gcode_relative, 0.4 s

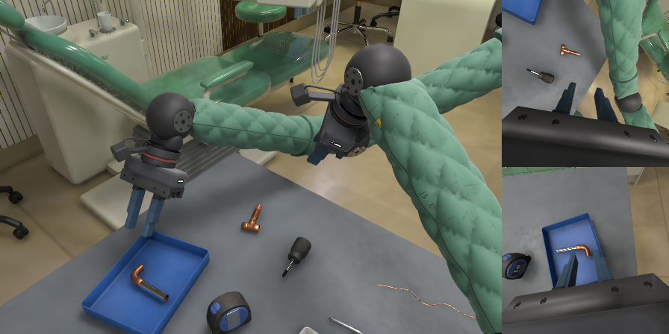R 1061 -89 110, 42 41 -81, 73 -68 3, 30. L 725 -90 223, 18 -47 -87, -51 -79 33, 36. Camera 968 491 663, -16 -77 -61, -98 22 -2

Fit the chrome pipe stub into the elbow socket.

T1 G91 G1 X-13.5 Y-13.0 Z41.6
